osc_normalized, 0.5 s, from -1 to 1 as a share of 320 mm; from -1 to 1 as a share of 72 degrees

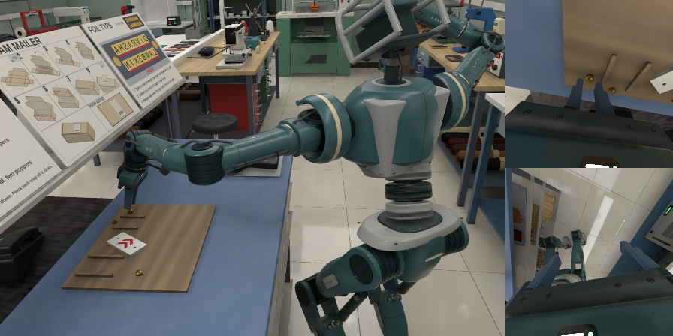R 312 -310 321, 0 0 -100, 0 -100 0, 110. L 346 683 43, 16 26 -95, -83 55 1, 22. Base. Camera -787 800 646, 82 -38 -43, -44 -90 -5

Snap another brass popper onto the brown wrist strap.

[0.000, 0.000, 0.000, 0.000, 0.000, 0.000, -1.00, 0.009, 0.013, -0.055, 0.000, 0.000, 0.022, 0.60, 0.000, 0.000, 0.000]
